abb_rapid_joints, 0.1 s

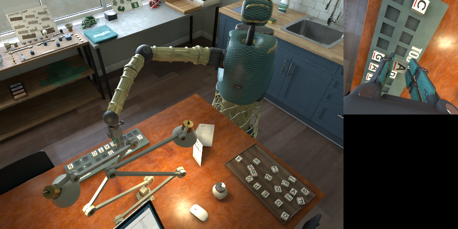R joints 116 49 36 68 -59 -68 28, 852 -603 93, -1 1 -100, 41 91 0, 35. Torso joints 571. Base. Camera 1584 134 1301, -64 -30 -71, -40 92 -3
MoveAbsJ [116.4,49.4,35.8,67.6,-59.2,-68.1,28.2], vmax, fine, tool0;
g_MoveTo 35.3;
Set_torso [571.1];
Set_base [0.0,0.0,0.0];

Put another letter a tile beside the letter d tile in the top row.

MoveAbsJ [113.9,48.4,35.4,64.3,-58.1,-66.7,30.2], vmax, fine, tool0;
g_MoveTo 22.5;
Set_base [0.0,0.1,0.0];
